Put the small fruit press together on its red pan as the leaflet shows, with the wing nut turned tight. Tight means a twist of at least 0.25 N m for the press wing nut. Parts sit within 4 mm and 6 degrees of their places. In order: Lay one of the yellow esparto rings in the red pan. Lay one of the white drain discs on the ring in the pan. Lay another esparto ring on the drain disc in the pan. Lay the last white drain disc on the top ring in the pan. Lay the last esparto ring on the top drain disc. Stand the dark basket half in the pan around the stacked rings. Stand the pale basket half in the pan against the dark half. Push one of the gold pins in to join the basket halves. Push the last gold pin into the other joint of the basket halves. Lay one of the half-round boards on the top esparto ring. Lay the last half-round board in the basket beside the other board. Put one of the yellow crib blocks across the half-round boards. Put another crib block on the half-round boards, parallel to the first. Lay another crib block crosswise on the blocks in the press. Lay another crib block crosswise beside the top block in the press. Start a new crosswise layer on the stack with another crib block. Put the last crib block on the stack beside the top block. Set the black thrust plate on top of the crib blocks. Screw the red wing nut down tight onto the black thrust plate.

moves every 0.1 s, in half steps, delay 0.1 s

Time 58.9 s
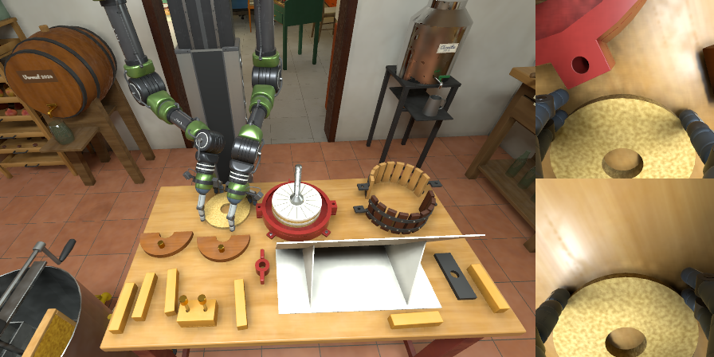C543 R444675410497600502530499595115t500434645i512564647m488566646e389598482 L473675398503600499453501412114t500566645i512436647m488433646e497598496

R505458498m500496501 L497460505m500505501
R511438497498498499500t500502501 L503440504500498500500t500498501
R520424497498496499500m500495501 L511426504500496500500m500505501
R534412492500490500500t500503501m500494501 L529414505500490500500m500506501
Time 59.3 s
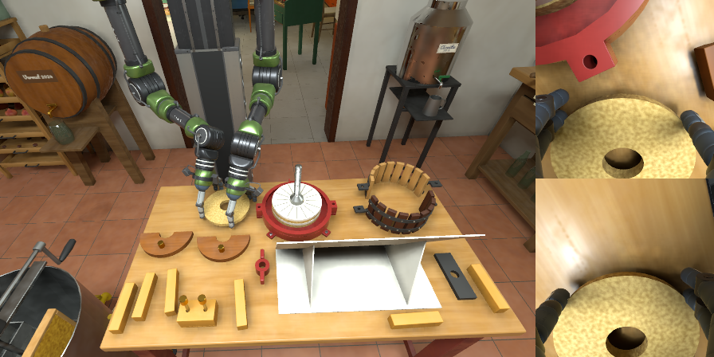C543 R444668410497600502530499595115t500434645i512564647m488567646e388598483 L474668398503600499453501412114t500566645i512436647m488434646e497598498

R550406489501486498500 L546410507502486501500t500497501m500506502
R563404485501482498500t500504501i500498500m500496501 L560406508502482501500m500507502
R568402485498480499500t500507502i500495501m500494502 L564404508502482501500
R570402484498480499500t500508502i500495501m500493502 L566404509500480500500t500497501
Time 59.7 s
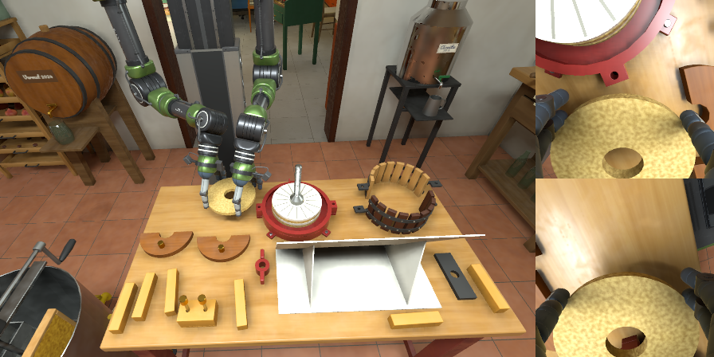C543 R452653408497600502522499598114t500434646i512563647m488567646e393598479 L482652398503600499461501408114t500566645i512436647m488434646e496598501

R572402485501480498500t500506501m500493502 L568404510500480500500m500508502
R572402485501480498500 L568404510500480500500t500497501
R572402485501480498500t500504501 L567404507500480500500m500509502
R572400485499480497500t500503501i500501500m500493502 L565404506500480500500t500496501m500509502
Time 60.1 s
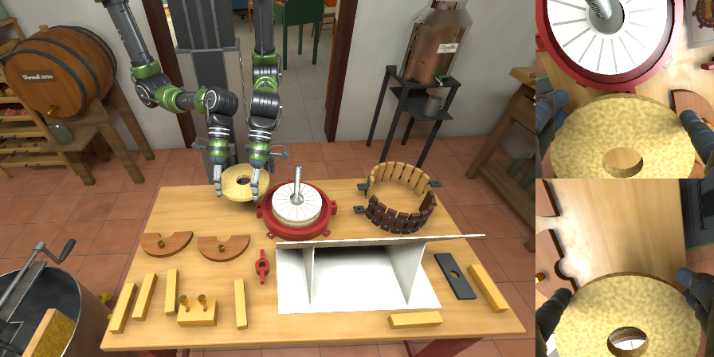C543 R464636405497600501510499600111t500436646i512559648m488568646e402596473 L495636399503600499472500404114t500566645i512436647m488434646e495598501

R572402485501478498500t500502501i500502500m500494502 L567406507502478501500m500510502
R577412485501478498500m500494501 L569416508502478501500
R584428485501476498500t500504501i500500499m500492502 L575428509500476500500m500511502
R593452481498474499500t500508501i500497500m500490502 L584452510501474498500
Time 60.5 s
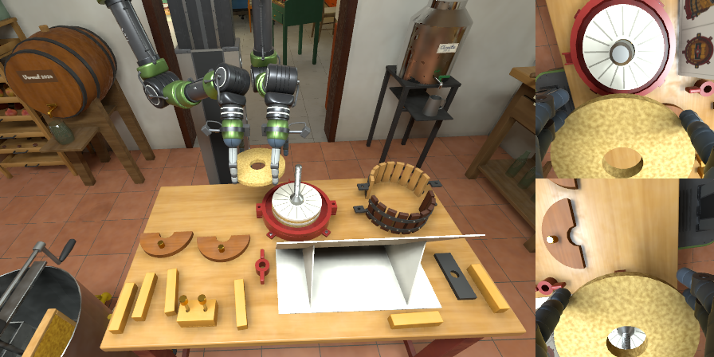C543 R477620402497600501497499600112t500435646i512561648m488567646e413592466 L508620400502600500484500401114t500566645i512436647m488434646e494598495

R603472479499470497500t500509502i500496501m500490502 L592474512501470498500m500511502
R607488479501470498500t500507501i500498501m500491502 L594492511500470500500m500512502
R604496482501472498500t500504501i500501500m500492502 L591500509500470500500t500495501
R586498486499476497500t500502501i500503500m500493502 L571500507500476500500
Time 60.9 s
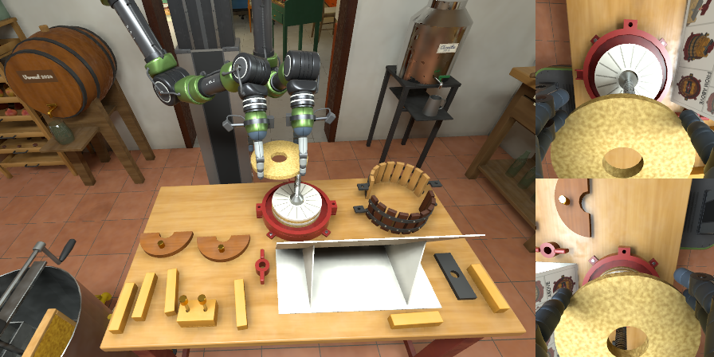C543 R494616398496600501480499598110t500436646i512558648m488568646e425585460 L525616402502600500502500400114t500566645i512436647m488434646e495598491

R562498491499482497500i500503499m500494501 L549500506500482500500m500512503
R534498496 L523498504m500513503
R515496502t500506501i500499500m500491502
Rt500508501i500497500m500490502 L496496503t500494501
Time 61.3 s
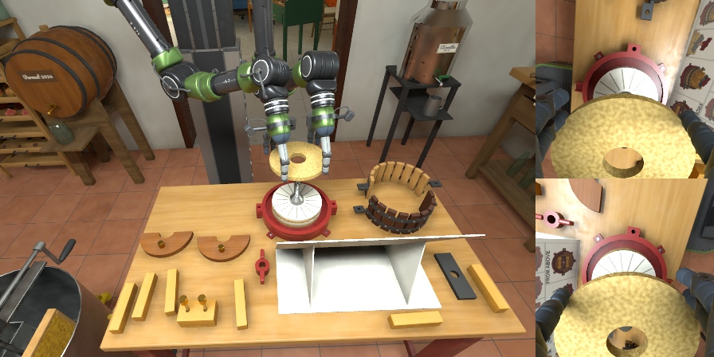C543 R504617396496600500470499596112t500435646i512560647m488567646e430582457 L534617402502600501511501401113t500566645i512436647m488435646e496598489

Rt500507501 Lm500513502
Rt500505501i500499500m500492502
R504500505t500502501i500502500m500494502 L495500502m500514502
R504512505t500501501i500504500 L495512502
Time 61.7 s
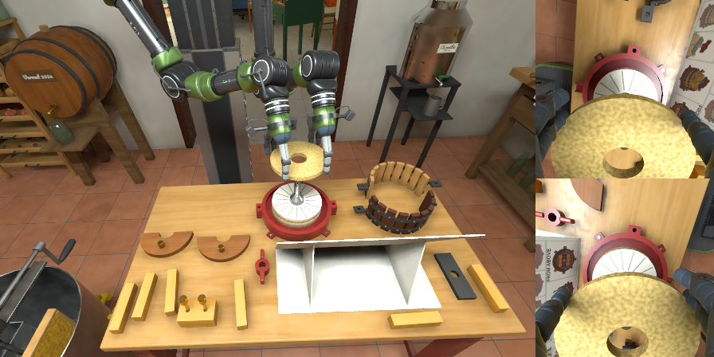C543 R504617396496600500470499595111t500435646i512558648m488568646e430582457 L535616402502600501512501401113t500566645i512436647m488435646e496598489

R503528504t500501500m500495501 L493530501
R503556504t500503500i500501500m500494501 L493560501t500493502
R503582504t500507501i500497500m500491502 L493584501m500514502
R503602504t500509502i500496501m500490502 L493604501
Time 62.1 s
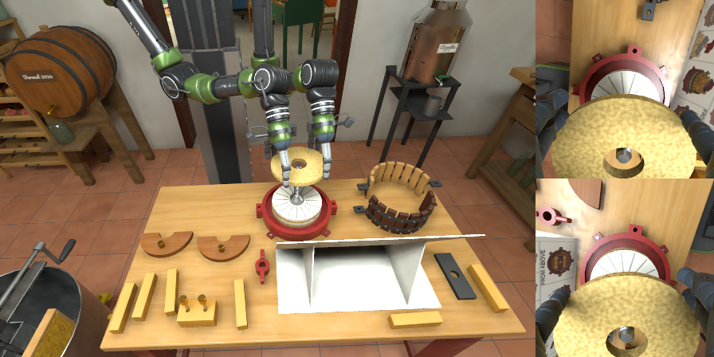C543 R504626395496600500470499595112t500435645i512560648m488567646e429583458 L535626402502600501512501401113t500566645i512436647m488435646e494598492

R504610502t500507502i500498501m500492502 L493610501
R504610502t500504501i500501500m500493502 L494612499t500492502m500515502
R503604504t500502500i500502499m500494501 L494606499
R503590504i500502499 L493592501
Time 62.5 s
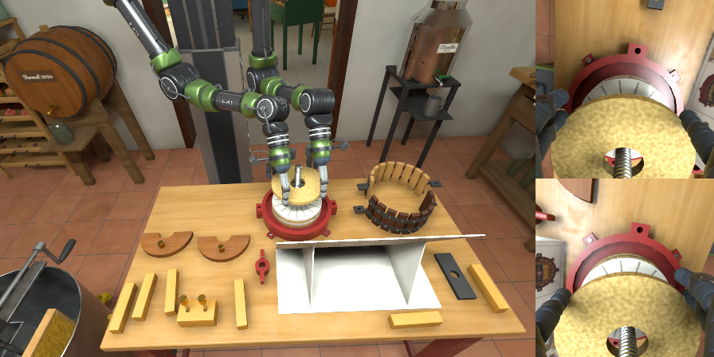C543 R504646395496600500470498595111t500435646i512559648m488567646e428584458 L535646402502600501511501401113t500566645i512436647m488435646e493598495

R503572504t500503501 L495574502
R503550504t500503501i500502500 L496552503m500516503
R498532504t500502501i500501500m500497501 L498534504t500497502i500496500m500511504
R490514501t500501500m500499500 L507516504t500500502i500494500m500509504
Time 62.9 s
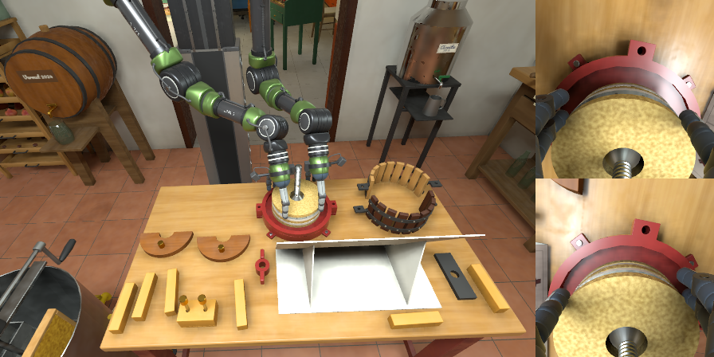C543 R504657395496600500470499595113t500434645i512561647m488567646e429583458 L535657402502600501512501401114t500566646i512435647m488435647e492598496

R480506498t500499500m500501500 L515506506t500500502m500507504
R477500496t500498500i500501500m500503500 L522500505t500501501m500505502
R476500498t500496500i500504500m500505500 L519500506t500504499m500500501
R483498498t500495500i500507500 L513498505m500492498
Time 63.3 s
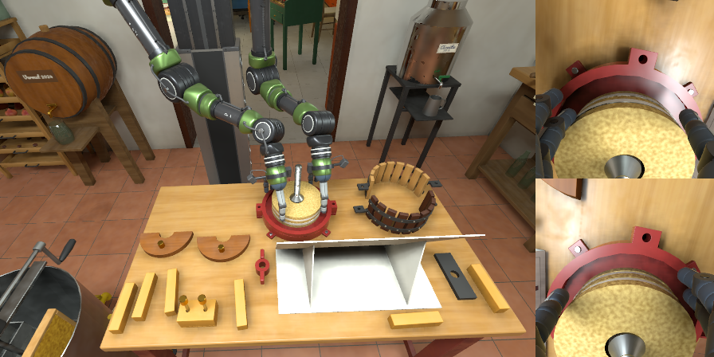C543 R501658395497600500470499595117t500432645i512563647m488569646e426585458 L538658403502600501512501401115t500568647i512430647m488441650e492598495

Rt500497500i500507499m500501500 Lt500503499m500490497
Lt500502499m500491497
hold
Rm500499501
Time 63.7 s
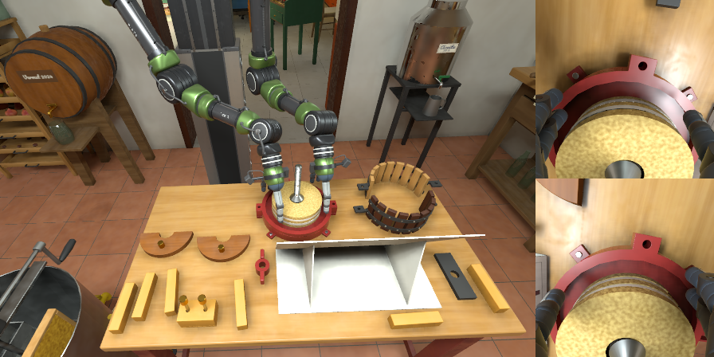C543 R500658394497600500470499595124t500429645i512569647m488570646e426585459 L539658403502600501512501401123t500571646i512430647m488431647e493598495

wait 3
L497498501
hold
hold
R498492504 L499490502
R496484503 L499484502
R496480503 L499480502
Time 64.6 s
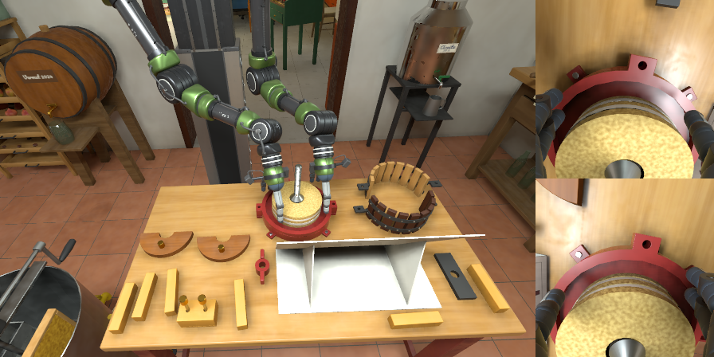C543 R500657394497600500470499595124t500429645i512569647m488570647e425585459 L539657403502600501512501401124t500571646i512430647m488430647e493598495

R497478501 L496480503
R499478502 L496478503
R499474502t500505500i500496500m500497500 L497476501t500496500i500504500m500503500
R499464502t500513500i500488500m500489500 L499470502t500488500i500512500m500511500
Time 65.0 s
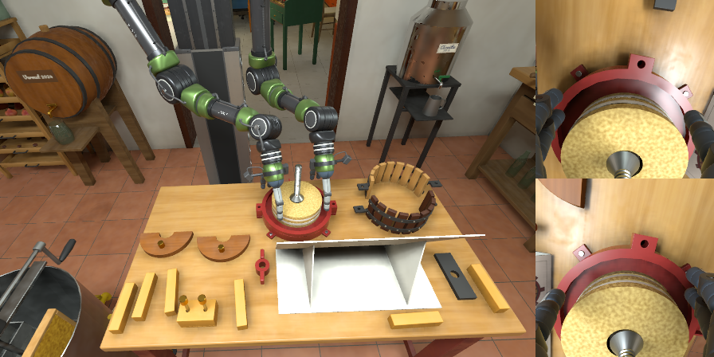C543 R499653394497600500470499595124t500429645i512569647m488570647e425586459 L539654403502600501512501401123t500571646i512430647m488430647e492598495

R499454502t500512500i500488500m500489500 L499464502t500488500i500512500m500511500
R499450502t500512500i500488500m500490499 L499466502t500489500i500511500m500510500
R499452502t500512500i500488500m500490499 L499472502t500489500i500511500m500510500
R499456502t500512500i500488500m500489500 L499482502t500489500i500512500m500511500
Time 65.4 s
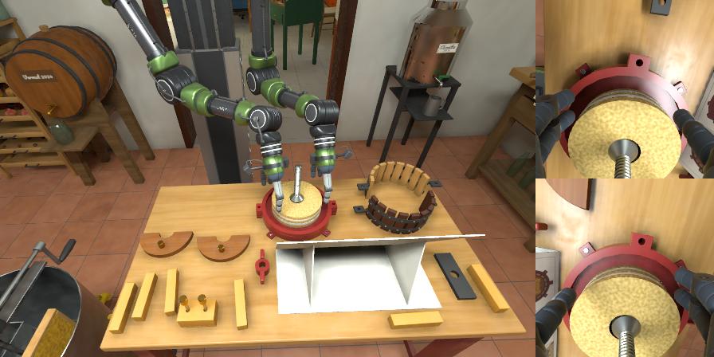C543 R500646394497600500470499595095t500444646i512555647m488556647e424586460 L539648403502600501512500401096t500557646i512444647m488443647e493598495

R497460501t500512500i500488500m500488500 Lt500489500i500511500m500510500
R497462501t500512500i500488500m500488500 Lt500489500i500512500m500511500
R497462501t500512500i500488500m500488500 Lt500489500i500512500m500511500
R499462502t500512500i500488500m500488500 Lt500489500i500512500m500511500
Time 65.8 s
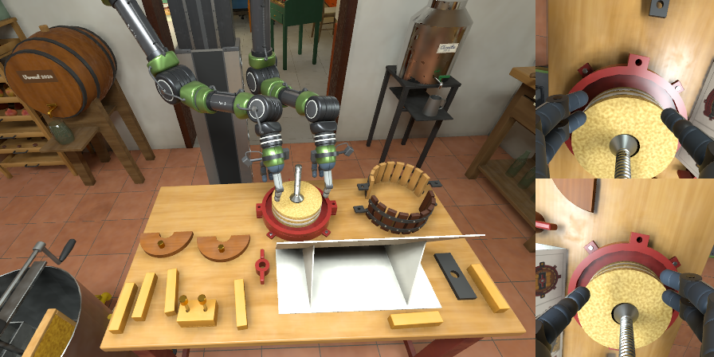C543 R499639394497600500470499595065t500459646i512540647m488542647e424586460 L539647403502600501512501401068t500543646i512459647m488456647e493598495

R499462502t500507500i500490500m500488500 Lt500488500i500512500m500512500
R498462504t500505500i500495500m500495500 Lt500495500i500505500m500511500
R498464504t500504500i500496500m500495500 Lt500495500i500505500m500506500
R499464502t500504499m500498499 Lt500497499m500502499
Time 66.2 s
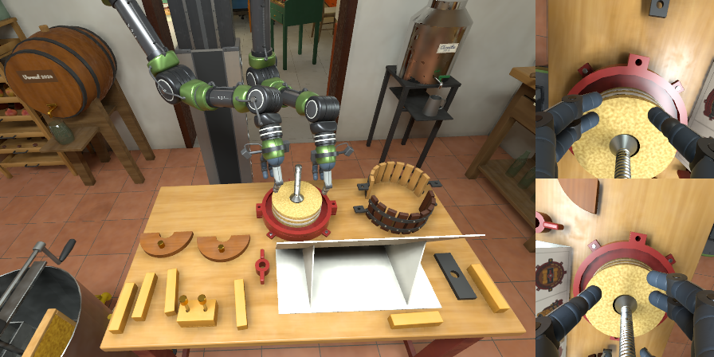C543 R500632395497600500470499595045t500468646i512530647m488531647e425586459 L539647403502600501512501401045t500532646i512470647m488469647e493598495

R497464501t500509498i500493499m500493499 Lt500492498i500506499m500504499
R497462501t500501500i500499500m500498500 Lt500499500i500501500m500502500
R496462503t500498501i500501500 Lm500501500
R499462502
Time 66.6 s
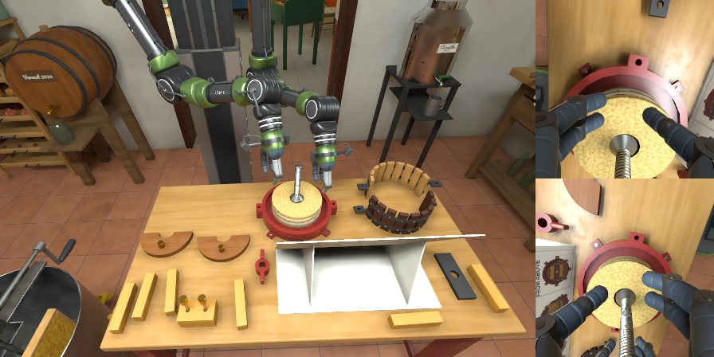C543 R499626394497600500470499595036t500474645i512526646m488527646e425585459 L539647403502600501512501401037t500527645i512473647m488472647e493598495

R499464502
R499466502
R496470503
R496476503
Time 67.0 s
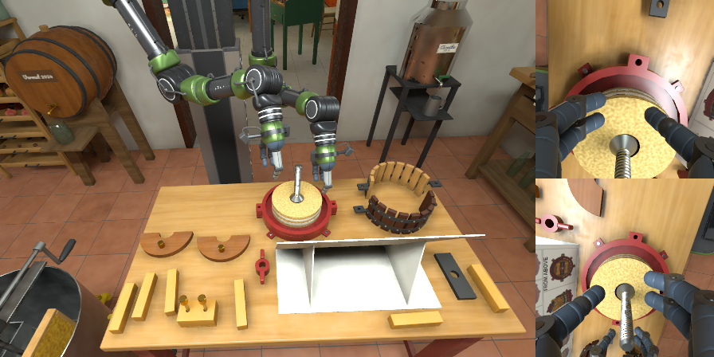C543 R500620394497600500470499595040t500471646i512528647m488527646e426584458 L539647403502600501512501401039t500529646i512473647m488472647e493598495

R499482502
R499490502
hold
hold
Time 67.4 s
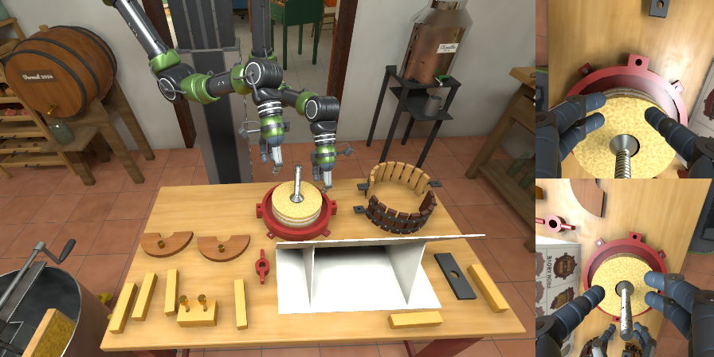C543 R500617394497600500470499595040t500471646i512528647m488527646e427584458 L539647403502600501512501401039t500529646i512473647m488472647e493598495

hold
hold
R496498503
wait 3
B500501501
B502506507
B507516520
B511527534
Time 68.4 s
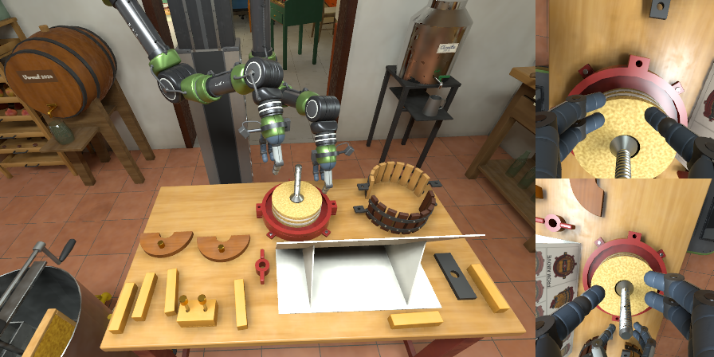C543 R502617395497600500469499595040t500471646i512528647m488527646e431584456 L541646404502600501513500401039t500529646i512473647m488472647e496598495

L507504500500500500500 B515538547
B517547558
B519554566
B520558570
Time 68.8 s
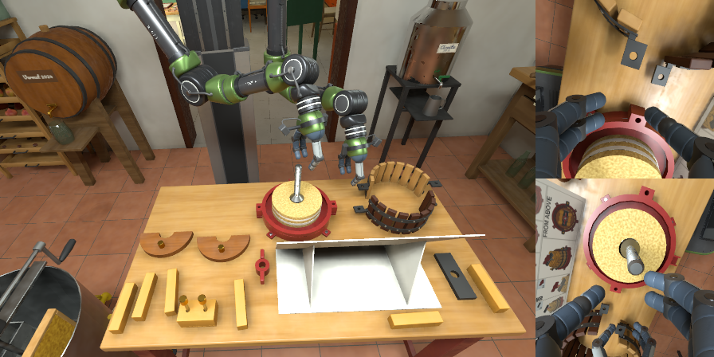C543 R536617400497600500455499589040t500471646i512528647m488527646e459584450 L574647415503600501528501404039t500529646i512473647m488472647e517598499

B521559571
B520557570
R494498503 B518553566
B516547558
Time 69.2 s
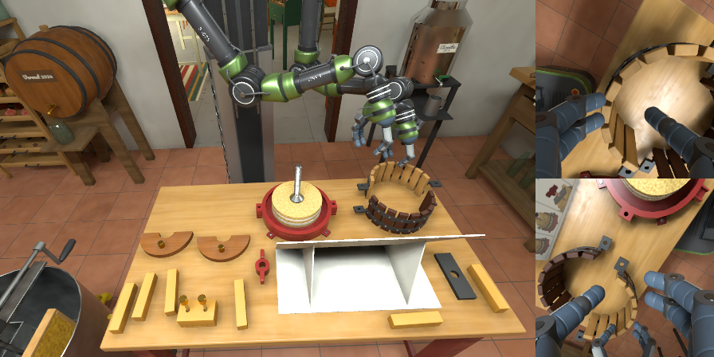C543 R583617416497600499437499578040t500471646i512528647m488527646e495584449 L616647438502600502547501412039t500529646i512473647m488472647e541598508

B514538547
B511527534
B506516520
hold
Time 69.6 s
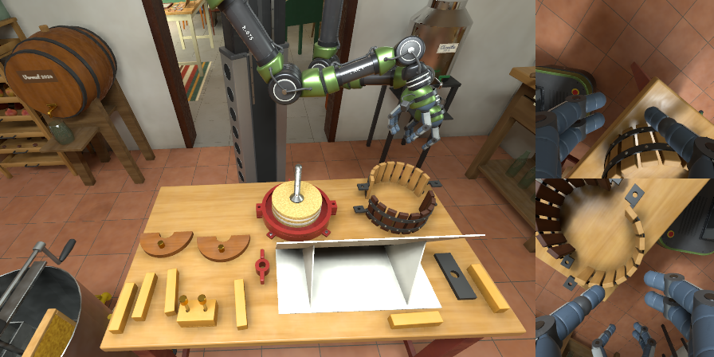C543 R608618431497600498428499569040t500471646i512528647m488527646e513585451 L639647457501600502558501419039t500529646i512473647m488472647e553598516

hold
hold
hold
hold
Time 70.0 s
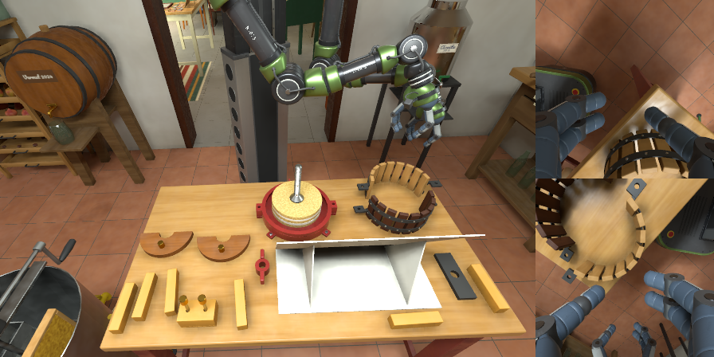C543 R607617431497600499428499569040t500471646i512528647m488527646e514584451 L638646457502600502558500419039t500529646i512473647m488472647e554598516

hold
hold
hold
hold
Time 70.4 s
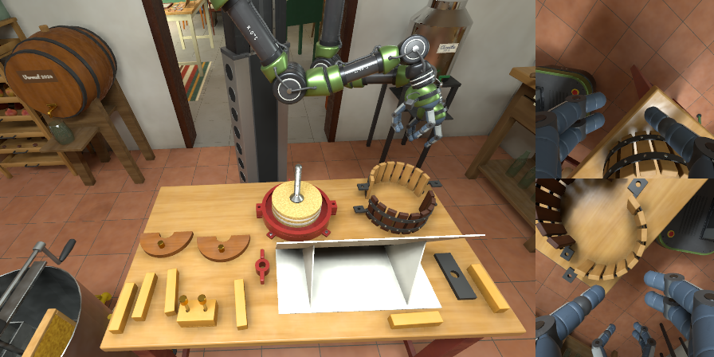C543 R609617431497600498428499569040t500471646i512528647m488527646e514584451 L639647458502600502558501419039t500529646i512473647m488472647e554598515

R494504487502504499500
R496514472502510496500t500505500i500496500m500496500
R495530444506522494500i500495500
R491544418507530493500t500506500i500495500m500495500
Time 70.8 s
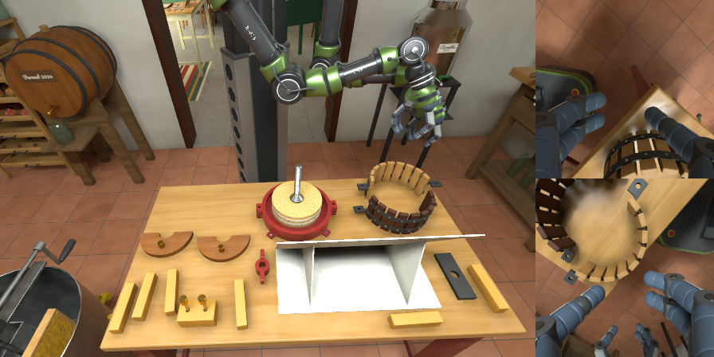C543 R608619428498600500430499572036t500473646i512526647m488526646e513584449 L639647458502600502558500419039t500529646i512473647m488472647e554598515

R488556394511540491500t500505500i500495500m500495500
R485564382512544490500t500503499i500498500m500498500
R485566375515546490500t500510497i500493498m500493498
R487566374515546490500t500503499i500498500m500498500 L498498501
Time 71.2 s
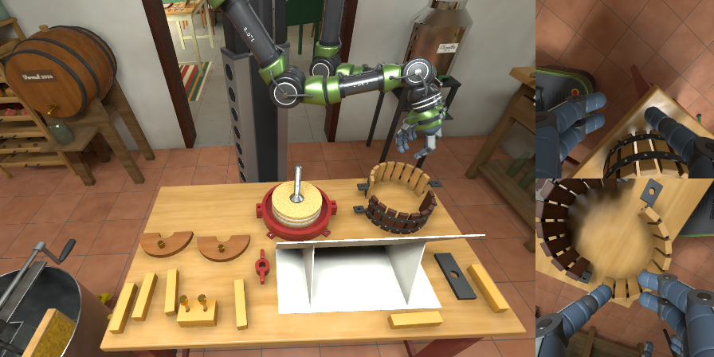C543 R607629409504600507450496586025t500479645i512521646m488521646e513584441 L639647457502600502558500419039t500529646i512473647m488472647e554598515

R487568374516546492500t500506498i500495499m500496499
R487570378516546492500t500495502i500502501m500502501
R487566390515540493500
R489562408511534495500m500502501
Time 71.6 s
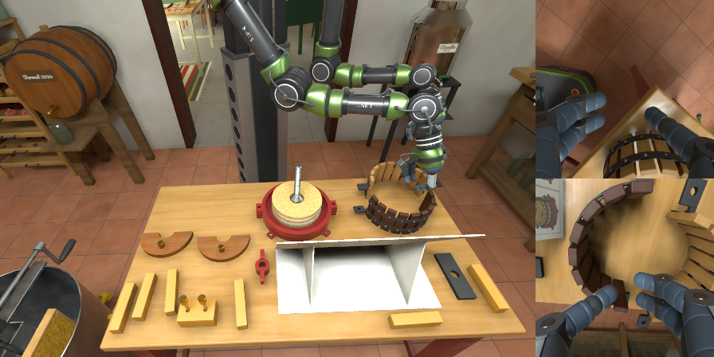C543 R605642387511598515475488596019t500482645i512518646m488519646e517579430 L639647458502600502558500419039t500529646i512473647m488472647e554598515

R489552438508522497500
R492538465504514500500
R496520486
hold
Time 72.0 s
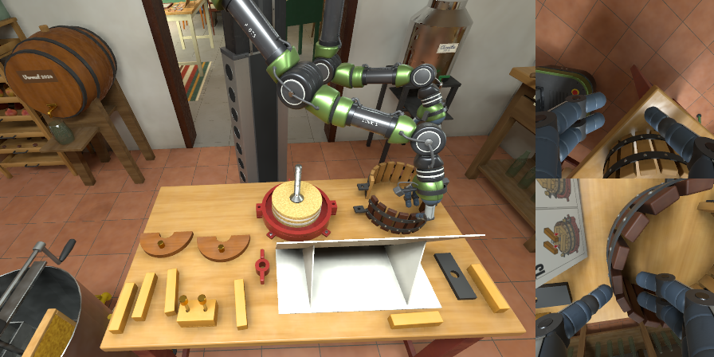C543 R604651376515597519488483598024t500479646i512520647m488520647e520573424 L639647457502600502558501419039t500529646i512473647m488472647e554598515

hold
hold
R496504500
R497510499
